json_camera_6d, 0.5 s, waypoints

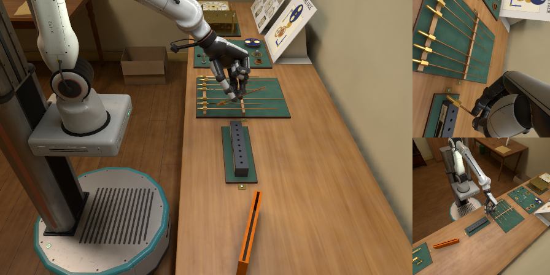R 96 -141 1048, 29 96 3, 67 -23 71, 0, tips 22 57 176, 34 78 178, 9 77 178, -15 60 80, -31 59 72. Base. Camera 743, 1 -74 -67
{"arm": {"position": [0.096, -0.141, 1.048], "rotation": [-0.686, 0.183, 0.704, 0.667, -0.226, 0.710], "gripper": 0.000, "thumb": [0.022, 0.057, 0.176], "index": [0.034, 0.078, 0.178], "middle": [0.009, 0.077, 0.178], "ring": [-0.015, 0.060, 0.080], "little": [-0.031, 0.059, 0.072]}, "base": [0.000, 0.000, 0.000]}

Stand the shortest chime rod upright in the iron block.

{"arm": {"position": [0.121, -0.063, 0.939], "rotation": [-0.340, 0.472, 0.813, 0.932, 0.054, 0.358], "gripper": 0.000, "thumb": [0.023, 0.069, 0.172], "index": [0.032, 0.072, 0.176], "middle": [0.008, 0.070, 0.175], "ring": [-0.015, 0.060, 0.079], "little": [-0.030, 0.059, 0.072]}, "base": [0.000, 0.000, 0.000]}
